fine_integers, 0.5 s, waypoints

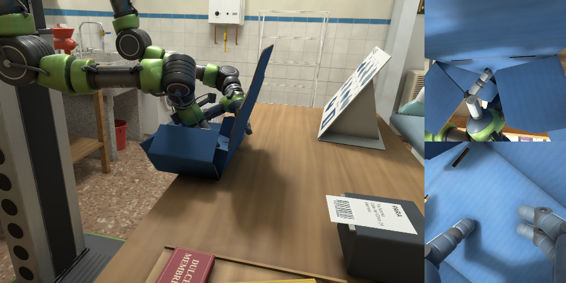R 508 -26 882, 36 25 -90, 67 -74 6, 50, tips 0 -34 145, 12 33 146, -12 33 145. L 520 75 896, -20 -82 -54, 96 -28 8, 126, tips 0 96 132, 12 -92 134, -12 -93 134. Base. Camera 715 -779 1206, -23 90 -37, 97 25 3
50784,-2582,88166,-27574,-10818,-6724,4987,0,-3391,14473,1152,3315,14616,-1151,3296,14525,51953,7507,89589,18861,13428,-9524,12610,0,9608,13168,1152,-9216,13439,-1152,-9321,13438,0,0,0

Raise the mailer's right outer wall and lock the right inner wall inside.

50689,-2593,86922,-27662,-10853,-6598,5080,0,-3491,14572,1152,3310,14611,-1152,3302,14697,50107,6839,89107,18598,13971,-8517,12610,0,9229,13383,1151,-9278,13387,-1152,-9315,13447,8,-12,5
